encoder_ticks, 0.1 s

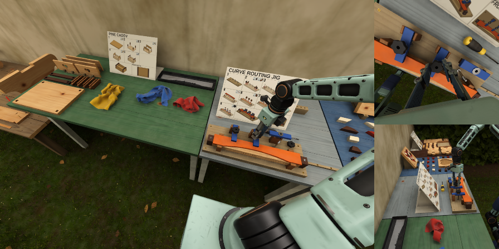R joints 52 48 56 111 -53 51 -13, 483 -79 916, 0 0 -100, 70 -72 0, 35. Torso joints 400. Base. Camera -9 156 1529, 58 16 -79, 27 -96 0
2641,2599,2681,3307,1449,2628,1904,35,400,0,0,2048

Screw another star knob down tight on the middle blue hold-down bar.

2600,2561,2617,3306,1511,2590,2195,20,400,0,0,2048
